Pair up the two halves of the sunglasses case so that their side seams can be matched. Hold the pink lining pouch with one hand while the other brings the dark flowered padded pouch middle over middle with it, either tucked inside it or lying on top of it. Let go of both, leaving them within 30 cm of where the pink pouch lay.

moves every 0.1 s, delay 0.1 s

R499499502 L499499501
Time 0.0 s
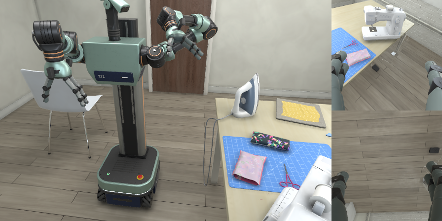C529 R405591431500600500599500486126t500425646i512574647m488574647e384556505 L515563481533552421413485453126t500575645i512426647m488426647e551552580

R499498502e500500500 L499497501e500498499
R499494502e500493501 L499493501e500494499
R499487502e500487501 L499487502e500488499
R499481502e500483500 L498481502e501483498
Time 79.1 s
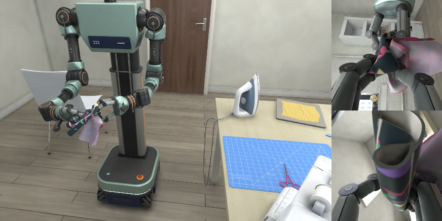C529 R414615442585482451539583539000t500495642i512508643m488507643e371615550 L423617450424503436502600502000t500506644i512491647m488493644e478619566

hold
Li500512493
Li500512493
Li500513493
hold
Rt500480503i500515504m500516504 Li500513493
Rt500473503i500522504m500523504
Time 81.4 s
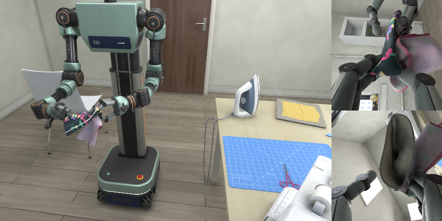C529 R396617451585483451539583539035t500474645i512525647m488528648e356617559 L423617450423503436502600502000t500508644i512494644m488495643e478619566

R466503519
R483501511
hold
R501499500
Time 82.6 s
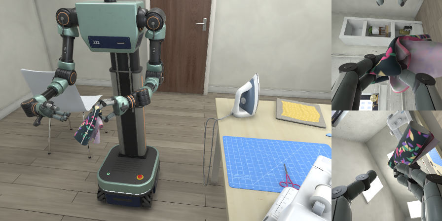C529 R385618457585482451540583539034t500474645i512524647m488525647e349617563 L423617450423503436502600502000t500508645i512494644m488495643e478619566

hold
hold
L522501495502496499500
L543502489504492498500
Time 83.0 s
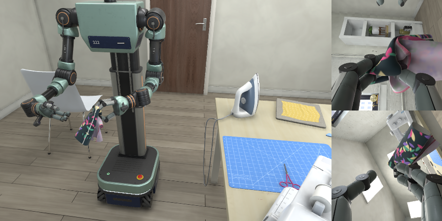C529 R385618457585482451540583539034t500474645i512524647m488525647e349617563 L424617450424504435502600503000t500508645i512494644m488495643e481619566

L555503487505491497500
L556503486505491498500
L554503486505490498500
L553503486505490497500
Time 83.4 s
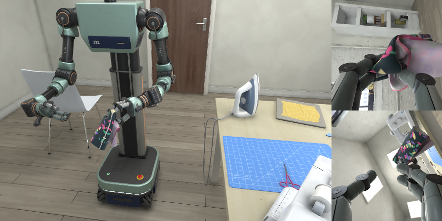C529 R385618457585482451539583539034t500474645i512524647m488525647e349617563 L446619444433511427505599510000t500509645i512494644m488495643e504616564

L553503486505490497500
L552503486504490497500
L553503486504490497500i500512492
L554503486505489497500
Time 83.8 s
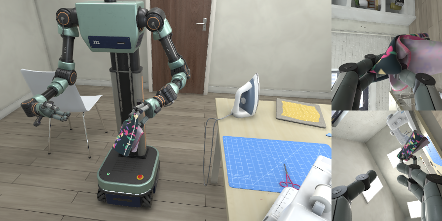C529 R385618457585482451539583539034t500474645i512524647m488525647e349617563 L469621437444519420508598518000t500509645i512494644m488495643e524608561

L552503487505490498500
L551504487505490498500i500513492
L553504486505490497500
L553503485505490497500
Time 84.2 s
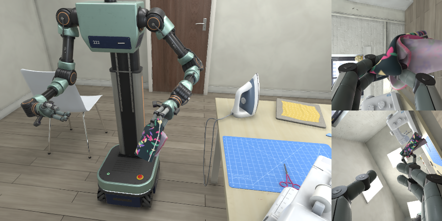C529 R385618457585482451539583539034t500474645i512524647m488525647e349617563 L491623431456528414508596527000t500509645i512495642m488496643e538597558

L553503486504490497500
L553503486504490497500i500513492
L552503486505490497500
L553503485505490497500
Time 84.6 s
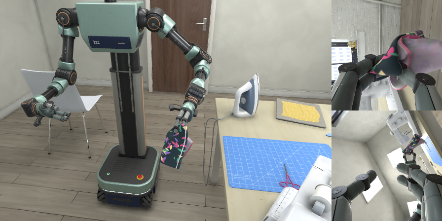C529 R385618457585482451539583539034t500474645i512524647m488525647e349617563 L514624425469535411507594534000t500509645i512495642m488496643e545588553

L553503486505490497500
L553503486505490497500
L553503486505491497500
L554504486504491497500
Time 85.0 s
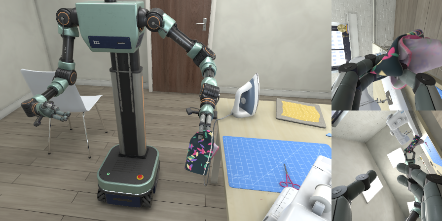C529 R385618457585482451539583539034t500474645i512524647m488525647e349617563 L536626419483543411506590542000t500509645i512495642m488496643e547585548

L553507488503493498500
L553510490502495499500
L552511492i500513492
L549511494
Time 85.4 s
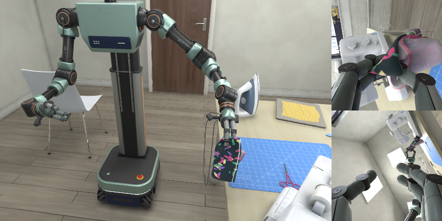C529 R385618457585482451539583539034t500474645i512524647m488525647e349617563 L559630413491547412504588547000t500509645i512495642m488496643e544586539

L543510495
L536509496
L522505498
hold
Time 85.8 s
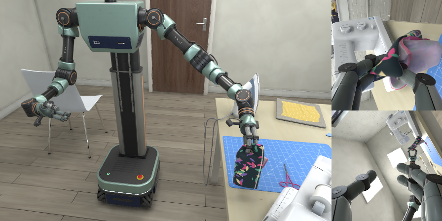C529 R385618457585482451539583539034t500474645i512524647m488525647e349617563 L576635411491546412503589546000t500509645i512495642m488496643e539584525

L501499502
hold
hold
hold
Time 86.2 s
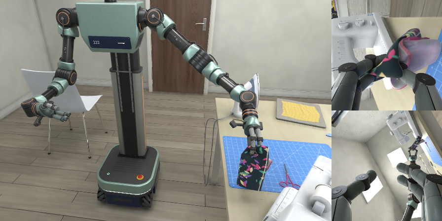C529 R385618457585482451539583539034t500474645i512524647m488525647e349617564 L577635411491547412504588547000t500509645i512495642m488496643e539584525

hold
hold
hold
hold
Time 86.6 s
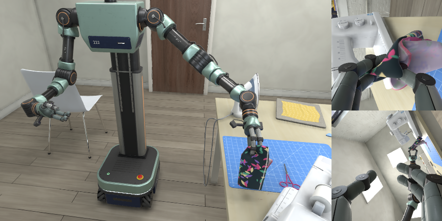C529 R385618457585482451539583539034t500474645i512524647m488525647e349617563 L577635411492547412504588547000t500509645i512495642m488496643e539584525

hold
hold
hold
hold
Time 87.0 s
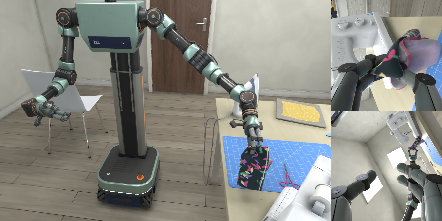C529 R385618457585482451539583539034t500474645i512524647m488525647e349617563 L577635411492547412504588547000t500509645i512495642m488496643e539584525

hold
hold
hold
hold
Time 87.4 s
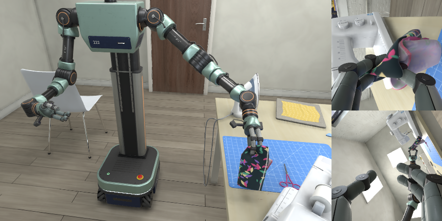C529 R385618457585482451539583539034t500474645i512524647m488525647e349617563 L577635411492547412504588547000t500509645i512495642m488496643e539584525

hold
hold
hold
hold
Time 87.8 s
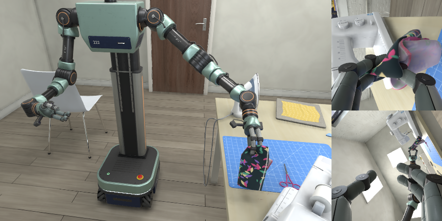C529 R385618457585482451539583539034t500474645i512524647m488525647e349617563 L577635411492547412504588547000t500509645i512495642m488496643e539584525

hold
hold
hold
hold
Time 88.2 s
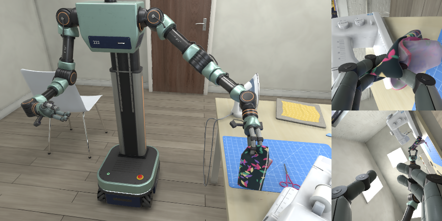C529 R385618457585482451539583539034t500474645i512524647m488525647e349617563 L577635411492547412504588547000t500509645i512495642m488496643e539584525

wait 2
L502512510502500499500
L506524518505499499500
L508528525508498499500
L510524529510497499500
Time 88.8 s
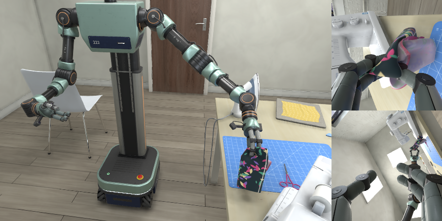C529 R385618457585482451539583539034t500474645i512524647m488525647e349617563 L579642415493551414504586551000t500509645i512495642m488496643e539585527

L511521531512495500500
L510519529513493500500
L509518527513491500500
L508518525513490500500
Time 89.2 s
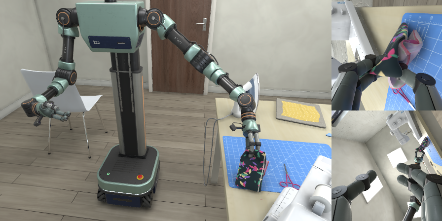C529 R385618457585482451539583539034t500474645i512524647m488525647e349617563 L584652427499565424500576565000t500509645i512496641m488496643e542586534

L508519524513488501500
L508518524512487501500i500512492
L507516523511487502500
L506515521509487502500i500512492
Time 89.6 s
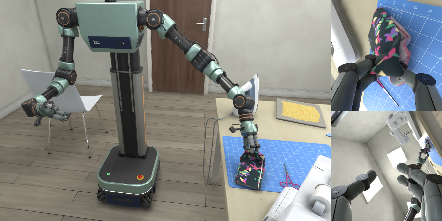C529 R385618457585482451539583539034t500474645i512524647m488525647e349617563 L588661438510577438487563576000t500510645i512496641m488496643e543586538

L506513518507488502500
L504511515506491501500
L502506509504495500500
L500501504502498500500
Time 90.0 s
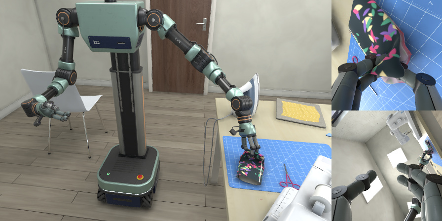C529 R385618457585482451539583539034t500474645i512524647m488525647e349617563 L590666444517584448474555579000t500510645i512496640m488496643e542587539

hold
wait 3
L499498501
hold
hold
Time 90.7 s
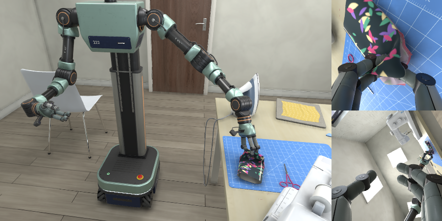C529 R385618457585482451539583539034t500474645i512524647m488525647e349617563 L590666445517584449473554580000t500510645i512496640m488496643e542587538

L499498501
Lt500514500i500483506m500496504
Li500482507
Lt500516500i500482506m500496503
Li500481504
Lt500504500i500480503
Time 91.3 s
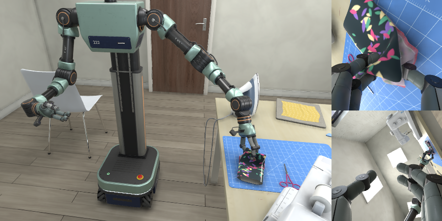C529 R385618457585482451539583539034t500474645i512524647m488525647e349617563 L590666445517584449473554580024t500526645i512476647m488493647e543587538

Li500480502
Li500480500
Li500480499
Li500480498
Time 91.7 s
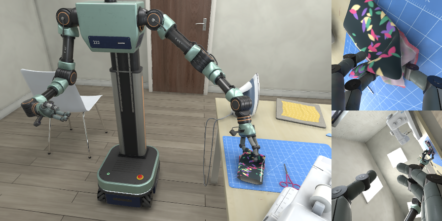C529 R385618457585482451539583539034t500474645i512524647m488525647e349617563 L590666445517584449473554580038t500527645i512451649m488492647e543587538

Li500483497
hold
Li500495499
hold
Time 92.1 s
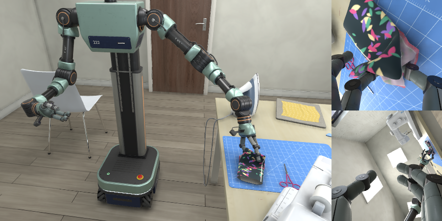C529 R385618457585482451539583539034t500474645i512524647m488525647e349617563 L590666445517584449473554580046t500527645i512435647m488492647e543587538

L499497509t500498500i500509500m500484500
L500494523i500512500
L497489531500498500500i500512500
L489483530500496501500i500512500
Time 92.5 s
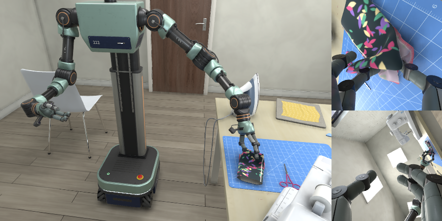C529 R385618457585482451539583539034t500474645i512524647m488525647e349617563 L590665452518584449472554579046t500525645i512445647m488478647e548583548

L479479520501494501500i500512500
L473477510503493502500i500512500
L470477502503492502500i500512500
L470476498503491502500i500512500
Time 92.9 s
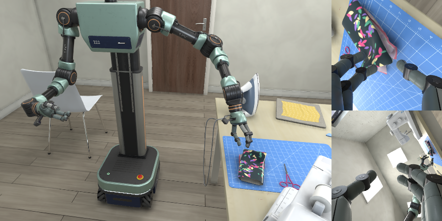C529 R385618457585482451539583539034t500474645i512524647m488525647e349617563 L580656457521586453464551578040t500525645i512460647m488476647e556568554

L471476497503490502500i500512500
L471475497503490502500i500512500
L478481499503493501500t500498500i500500499m500502500
L489489500t500493498i500501499m500505498
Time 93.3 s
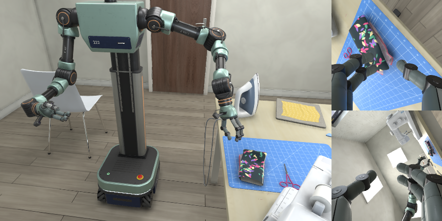C529 R385618457585482451539583539034t500474645i512524647m488525647e349617563 L569647456525588460453547575033t500525645i512472647m488477647e558561551

Lt500500501i500501500m500500499
Lt500498500i500506500m500502500
Lt500504501m500497501
hold
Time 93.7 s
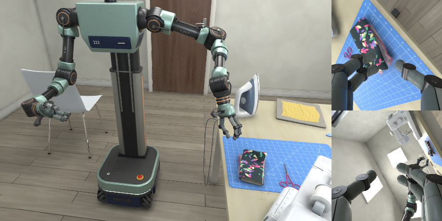C529 R385618457585482451539583539034t500474645i512524647m488525647e349617563 L569647456525588461452547575029t500523645i512475646m488479646e558561551

hold
Lt500501500
hold
hold
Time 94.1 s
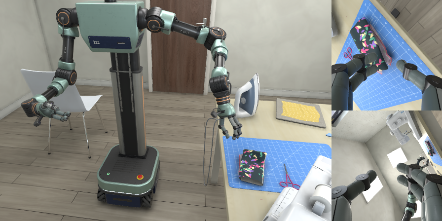C529 R385618457585482451539583539034t500474645i512524647m488525647e349617563 L569647456525588461452547575032t500525645i512476646m488477646e558561551

hold
hold
hold
hold
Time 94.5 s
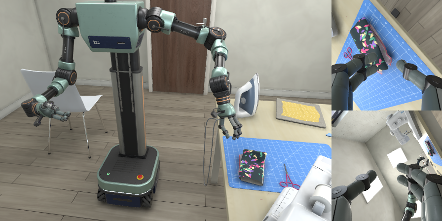C529 R385618457585482451539583539034t500474645i512524647m488525647e349617563 L569647456525588461452547575032t500525645i512476646m488477646e558561551

done
